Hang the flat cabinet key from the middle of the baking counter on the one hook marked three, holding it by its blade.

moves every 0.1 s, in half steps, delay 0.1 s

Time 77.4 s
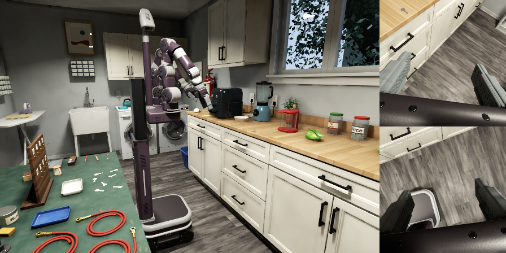C512 R526542576539592507527496404094e463444605 L519537661566557452443497418094e441447691

hold
R500498500 B503502500
B511507500
L501500504 B521513500
B532519500
R508500512 B541525500
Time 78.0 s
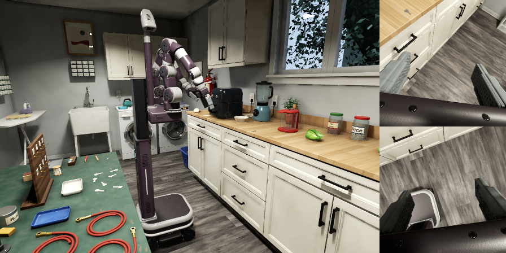C512 R530542581539592507527496404094e466444610 L522537666566557452443498418094e445447695

B547529501
B551532501
B553533500
B553533500
B550531501
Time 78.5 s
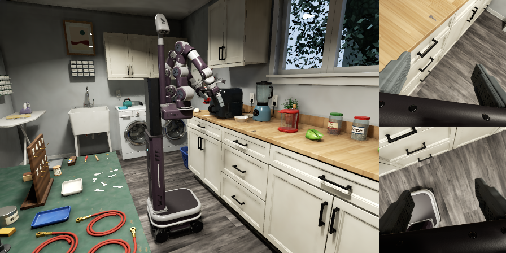C512 R550542607539592507527496404094e485444634 L543537693566557452443497418094e463447719

B546528501
B539523500
B530518500
B520512500
B509506500
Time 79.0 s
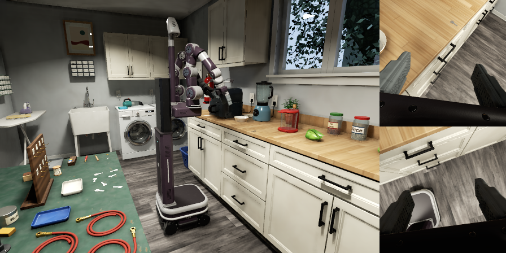C512 R567542628539592507527495404094e501444655 L559538713566557452443497418094e479447741

hold
hold
hold
hold
hold
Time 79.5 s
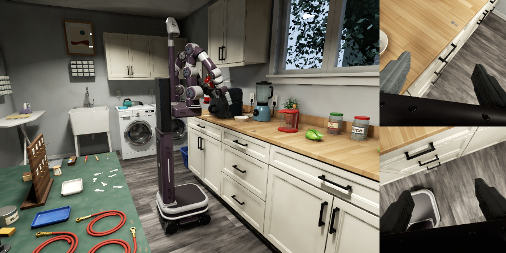C512 R566542628539592507527496404094e503444657 L558537713566557452443497418094e481447743

hold
R498498501
hold
hold
R519510507498500504460
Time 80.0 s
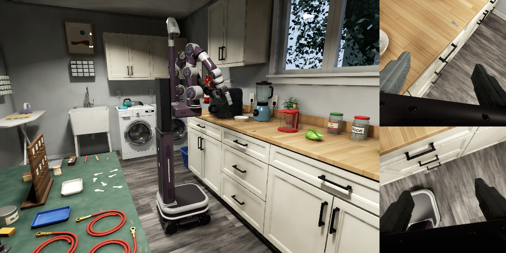C512 R567542628539592507527496404094e503444657 L558537713566557452443497418094e481447743

R540524516498498507460
R559536523499496511460
R574542526498496513479
R581546528496496514500
R581546531496496514500
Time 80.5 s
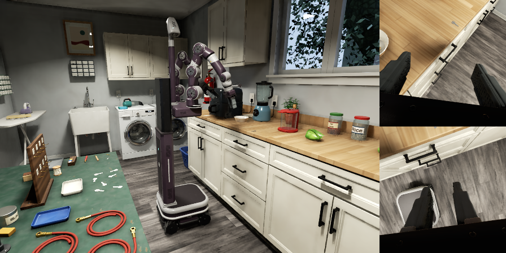C512 R581551633529595506530497405033e517445650 L559537713566557452443497418094e481447743

R580544532498496513500
R581546534498496513500
R580546532496496514500
R581546531496496514500
R576550528498498513500
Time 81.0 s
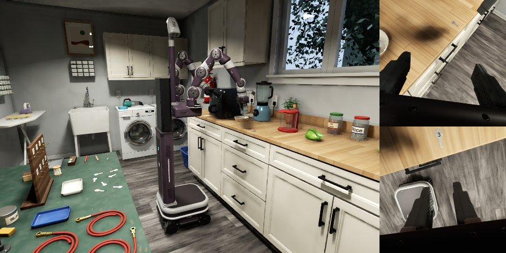C512 R606565642513599503534498406033e550458648 L559537713566557452443497418094e481447743

R572556523498498513500
R558566513498496513500
R545576507498496513500
R530566501496498508500
R518546500498498504500
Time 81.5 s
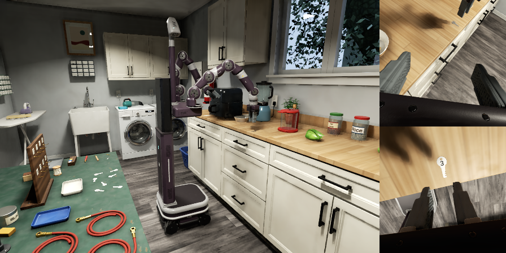C512 R620582646500600500537500407033e568474649 L559537714566557452443497418094e481447743

R506522500
R498506501
hold
hold
hold
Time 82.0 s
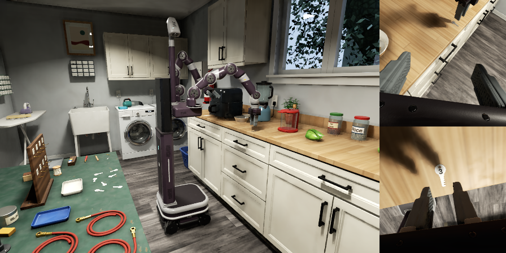C512 R622586646500600500537500407033e573480650 L559537713566557452443497418094e481447743

hold
R498496501
hold
R496496501
hold
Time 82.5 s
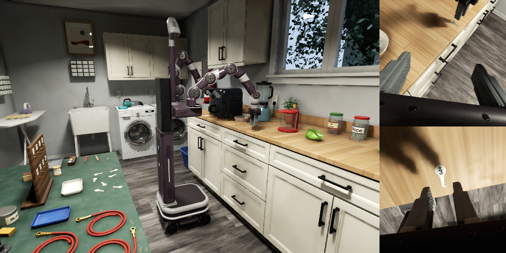C512 R622586646500600500537500407033e572480650 L559537713566557452443497418094e481447743

R498498501498500501500
R498498501
R496504501500500500494
R493516498500498500500
R492530496
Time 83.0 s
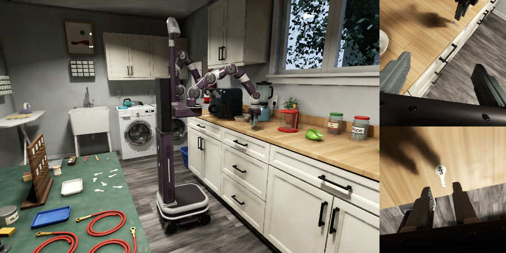C512 R621587646499600500537500407026e573480650 L559537713566557452443497418094e481447743

R490542498
R489542499
R490532498500498500500
R493518498
hold
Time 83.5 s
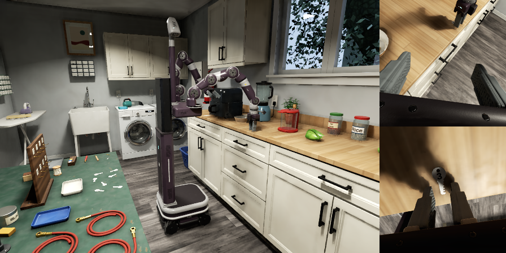C512 R619598645498600500539500408027e576486649 L559537713566557452443497418094e481447743

hold
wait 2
R498498501
R498502501
R498504501
R498502501
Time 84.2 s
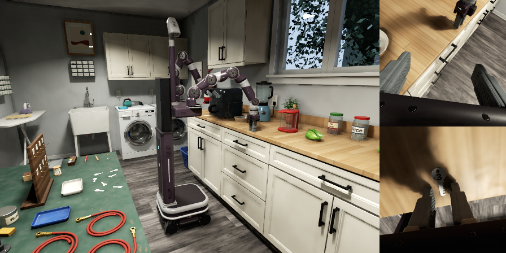C512 R620599645498600500539500408027e576487649 L559537713566557452443497418094e481447743

R498502501
R497502503
R498498501
hold
hold
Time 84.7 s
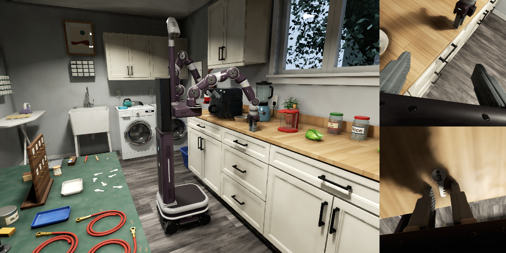C512 R620599645499600499539500408027e576487649 L559537713566557452443497418094e481447743

hold
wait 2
R496500501500500500492
R496502501
R497502503500500500492
hold
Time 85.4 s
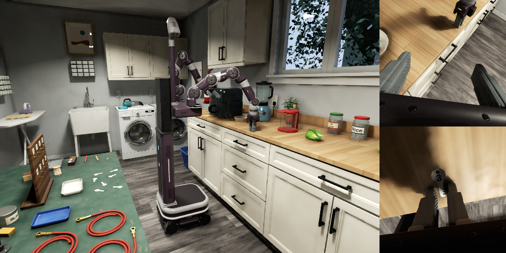C512 R620599645499600499539500408011e576487649 L559537713566557452443497418094e481447743

R498502501500500500496
hold
R498502501500500500497
hold
hold
R496480498500498500500
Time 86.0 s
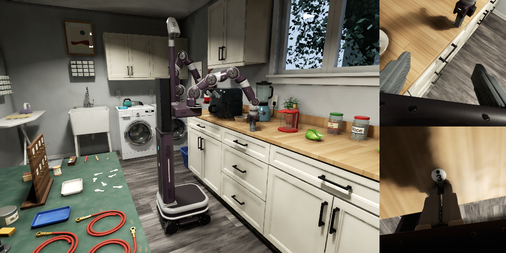C512 R620599645499600499539500408007e576487649 L559537713566557452443497418094e481447743

R495454497502492499500
R495430494505482493500
R492424488507474489500
R490428482508472485500
R489438478510478484500
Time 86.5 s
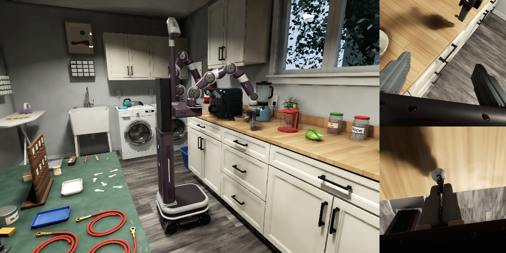C512 R619584643506600503552500415007e568474646 L559537713566557452443497418094e481447743

R488454473513492481500
R487466469515504477500
R487472466515508477500
R486476465515510477500
R483478465515510477500
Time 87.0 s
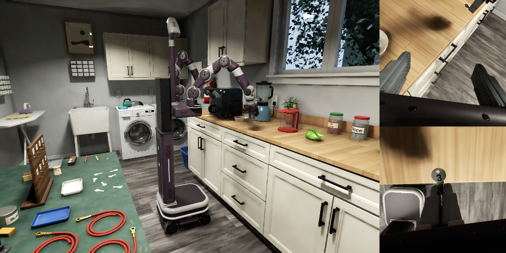C512 R616574636523596515555499417007e559466640 L559537713566557452443497418094e481447743

R483476465513510478500
R486476465513510476500
R487478466513508476500
R490480472510506481500
R493486482507504489500
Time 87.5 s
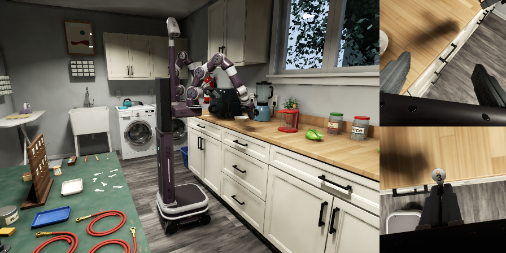C512 R613569625546586524547500412007e549464632 L559537713566557452443497418094e481447743

R496492493503502495500
hold
hold
hold
hold
R497498503
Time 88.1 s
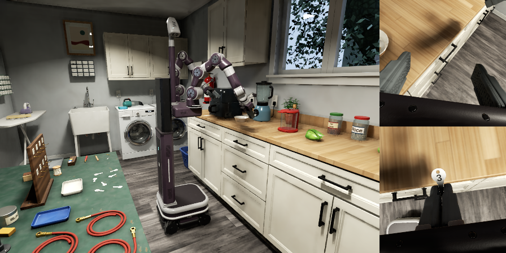C512 R612567623551582526545500411007e546464630 L559537713566557452443497418094e481447743

hold
R497498503
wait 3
B501497496
B504491488
B507485480
B509479472
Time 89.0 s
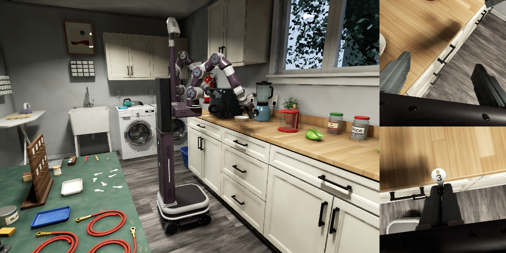C512 R611566618551582524543500410007e546464627 L560537710565557450441497419094e483447741

B511473464
B513466456
B515461449
B517457443
R499500498 B518453438
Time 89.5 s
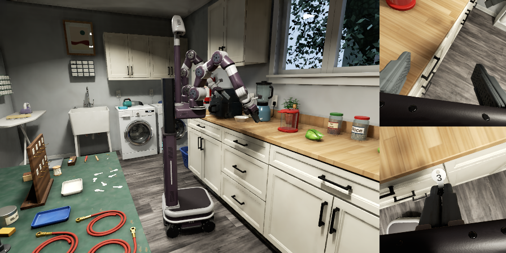C512 R610567583554582516528500404007e547464604 L575537681556557440429497430094e501447727

B520448432
B520446428
B521442424
B522440422
B523438419
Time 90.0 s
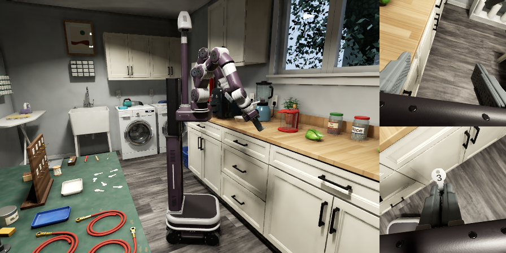C512 R594567525557582501501500400007e540464565 L587538630538557427413497452094e528447695

B522438419
B522438419
B522438419
B522439420
B522442424
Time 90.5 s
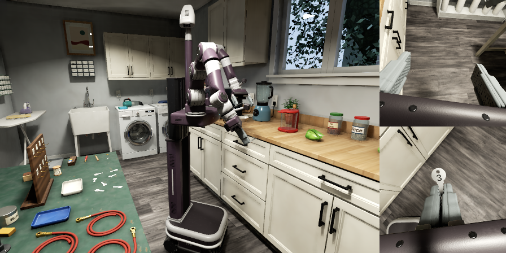C512 R554567462554582482468500405007e513464514 L582538563512557419401497484094e548447640

B521444426
B519448431
B518452437
B517456442
B516461448
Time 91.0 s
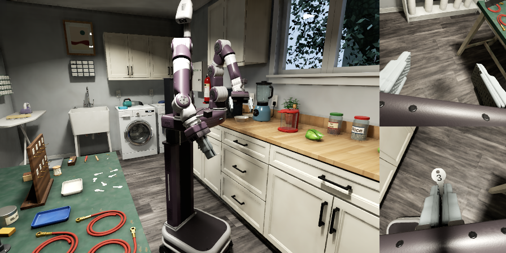C512 R514567428548582470446500416007e489464491 L565537520492557419400497507094e551447606

B514465454
B511471462
B509477469
B508483477
B505490486
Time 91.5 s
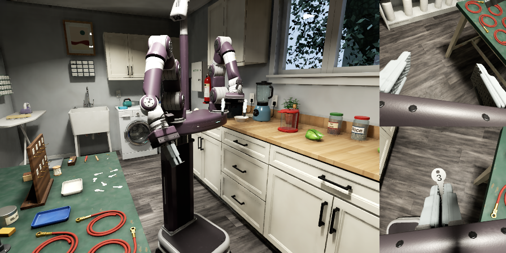C512 R484567412543582463434500425007e468464477 L549538495480557421403497522094e548447580

B502495493
B503501495
B507505490
B512508482
B518511473
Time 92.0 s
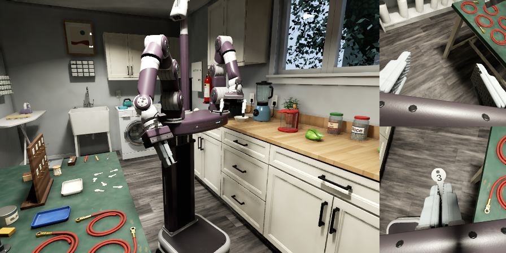C512 R480567411541582461431500428007e465464475 L547537492477557421403497526094e549447575

B525515465
B530517458
B534519451
B539522444
B543525438
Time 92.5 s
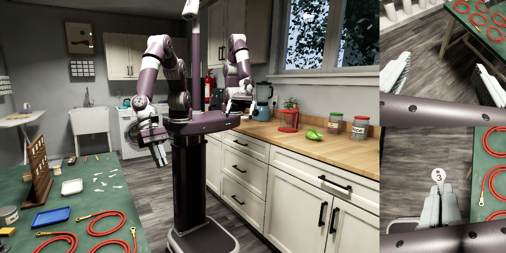C512 R472567409534582454419500441007e469464475 L553537476463557427410497543094e570447557

B547526433
B550527428
B553529424
B556530421
B557530420
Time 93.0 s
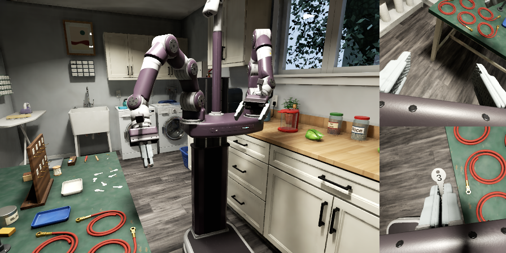C512 R461567410521582447407500463007e473464474 L556537455446557438423497564094e590447533

B557530420
B557531418
B556530419
B556530420
B555530422
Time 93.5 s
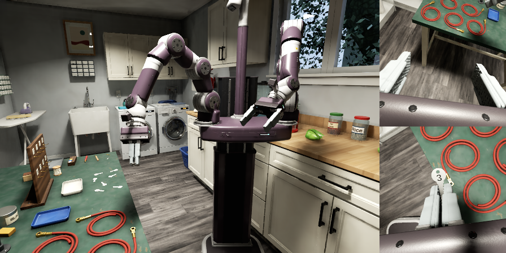C512 R448567413504582443400500493007e479464471 L552537427430557457446497584094e608447492

B553529424
B550527429
B547526434
B543524439
B538521445
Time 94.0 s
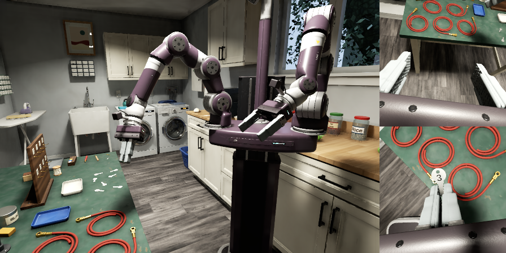C512 R438567420489582445402500520007e484464467 L542538404421557478471497596094e613447451

B533519451
B529517458
B524514466
B518511474
B512507482
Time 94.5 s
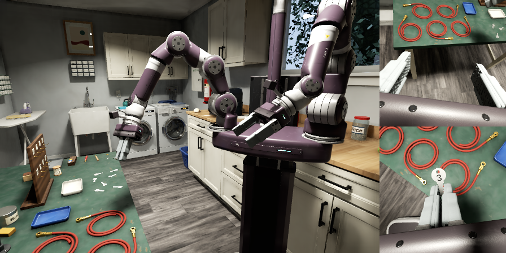C512 R433567425480582447407500536007e486464464 L533538393419557491487497599094e610447425

B507504490
hold
hold
hold
hold
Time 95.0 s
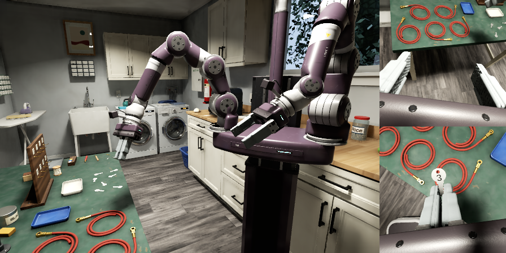C512 R432567426478582448408500538007e486464463 L531537392418557493490497599094e609447420

hold
R481494511497506503500
R458488525494514505500
R436482539492520509500
R418478546490526513500
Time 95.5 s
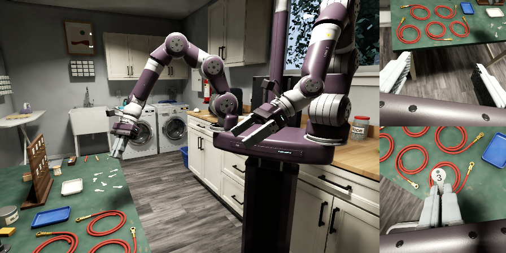C512 R425566430473580447410499544007e485465465 L531537392418557493490497599094e609447420

R411478549489528512500
R411476549489528512500
R412476551488528513500
R411474552489528515500
R411474552489530515500
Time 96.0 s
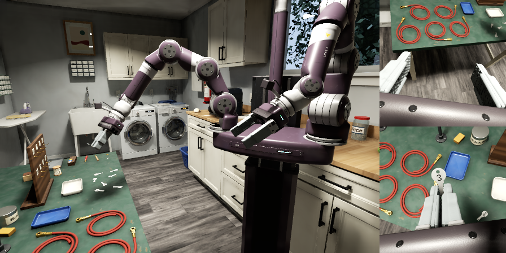C512 R401560443452571448424497565007e479470472 L531537392418557493490497599094e609447420

R411474552489530515500
R413476552489528515500
R412476554489528512500
R410474555489530512500
R415476551490528513500
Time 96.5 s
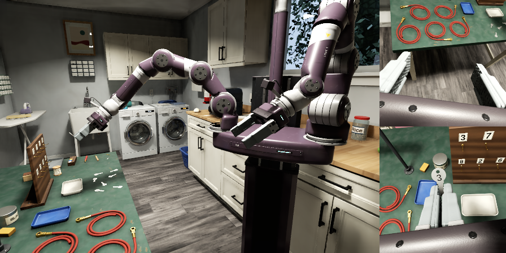C512 R376554457433559456444498583007e472478477 L531537392418557493490497599094e609447420

R434478540492522512500
R454482529494516508500
R479488515497510505500
R495494504
hold
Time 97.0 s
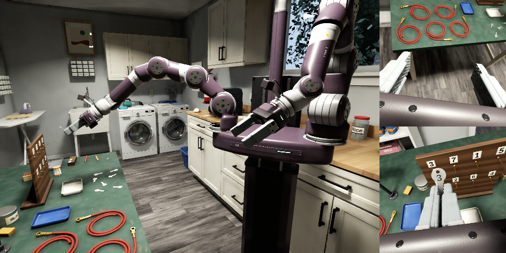C512 R362551465422552464458500591007e467484479 L531537392418557493490497599094e609447420

hold
R496510493498500501500
R487526485498498504500
R478540477496498508500
R474548472496500508500
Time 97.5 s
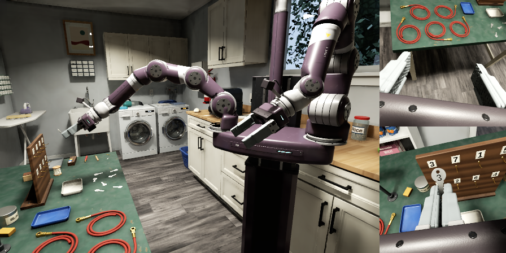C512 R360555463422550463457500590007e465488479 L531537392418557493490497599094e609447420

R473550471495502510500
R473552471495500510500
R473552471496500511500
R474548472496500511500
R479538476496500508500
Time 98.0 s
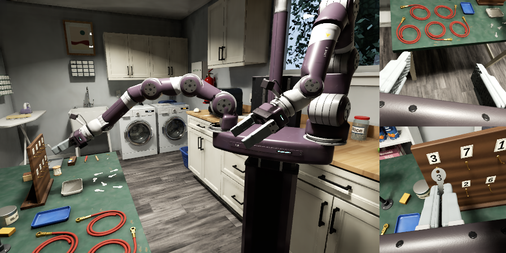C512 R352570455418542461457500590007e458506475 L531537392418557493490497599094e609447420

R486526483
R491514489
R492508494500500503500
R497504497
R500500500
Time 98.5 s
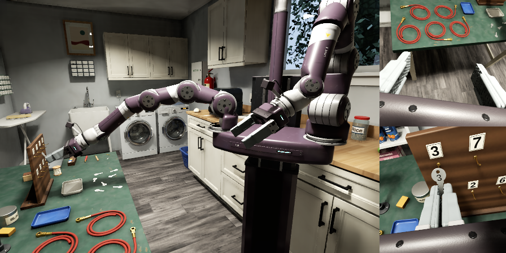C512 R348576451417539460456500590007e456517473 L531537392418557493490497599094e609447420

hold
R503498500
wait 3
R503498500
R502500499498500501500
hold
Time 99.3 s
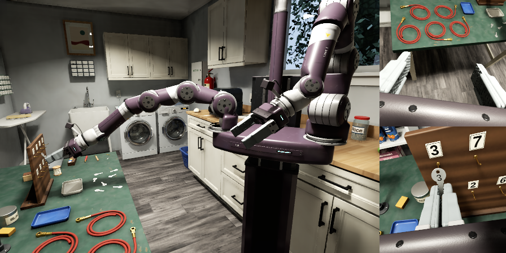C512 R348576451417539460456500590007e456519473 L531537392418557493490497599094e609447420

R502498499
R500498497
R499500498
hold
R502500499
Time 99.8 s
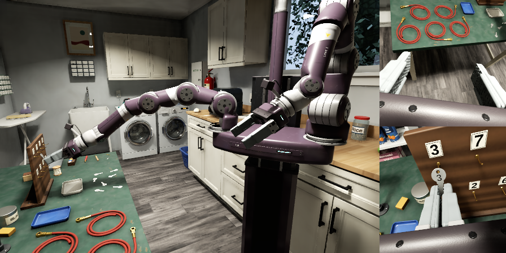C512 R347577450417538460456500590007e455520473 L531537392418557493490497599094e609447420

R499500498498502504500
R496502498496502508500
R493502495495500510500
R493502495495500510500
R493500495496500511500
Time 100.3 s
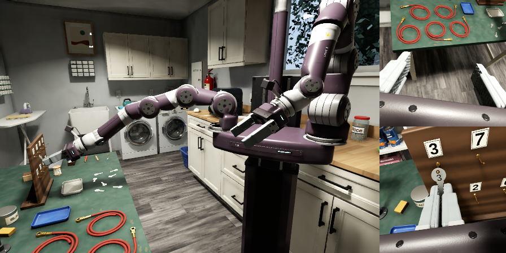C512 R345578449415533459457501590007e455525472 L531537392418557493490497599094e609447420

R495498497495500512500
R496498498495500510500
R497498500496500508500
R499498498
hold
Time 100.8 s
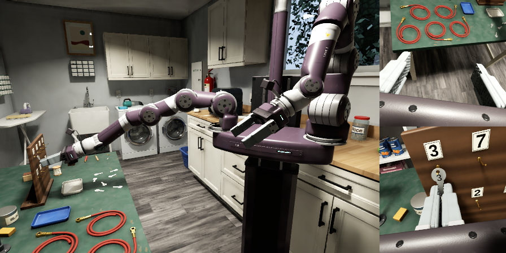C512 R343579449413524458457500590007e456533472 L531537392418557493490497599094e609447420

R504496499498500501500
hold
R504496502500500500529
hold
R503498500
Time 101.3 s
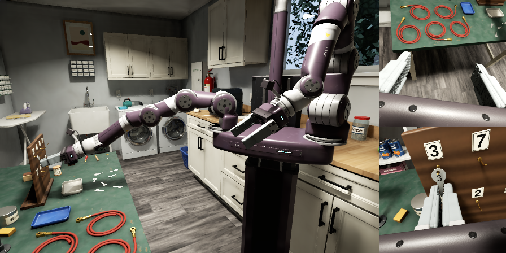C512 R343579449412524458457501590037e456534472 L531537392418557493490497599094e609447420

hold
hold
hold
hold
R514496507
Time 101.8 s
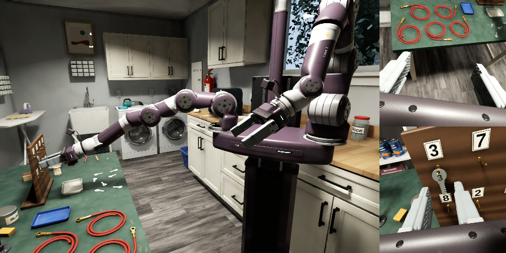C512 R343579449412524458457501590036e456534472 L531537392418557493490497599094e609447420

R530496514
R545482519502500499500
R553466523505500493500
R555450524505500488500
R553442523507498484500
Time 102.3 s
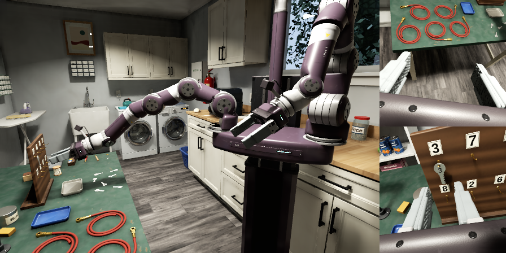C512 R353575453413527459457500590036e459522474 L531538392418557493490497599094e609447420

R551438520509498482500
R549436521509498482500
R542446519507498486500
R533460514504500489500
R519476507504500492500
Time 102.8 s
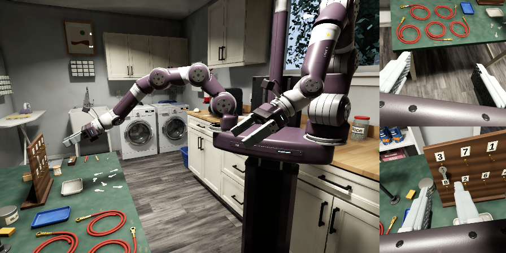C512 R365560459418541461457500590036e467496477 L531537392418557493490497599094e609447420

R507488502
R503496500
hold
hold
hold
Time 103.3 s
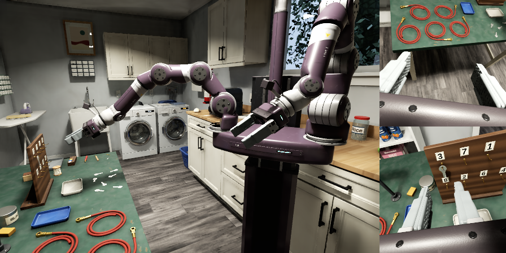C512 R366558460419544461457500590036e469491477 L531537392418557493490497599094e609447420

hold
hold
hold
hold
hold
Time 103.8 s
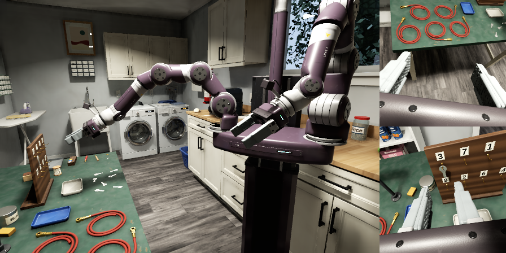C512 R366558460419544461457500590036e469491477 L531537392418557493490497599094e609447420

hold
hold
hold
hold
hold
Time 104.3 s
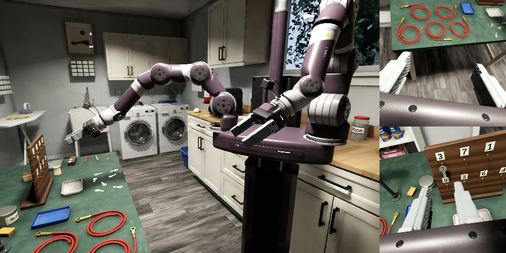C512 R366558460419544461457500590036e469491477 L531537392418557493490497599094e609447420

done
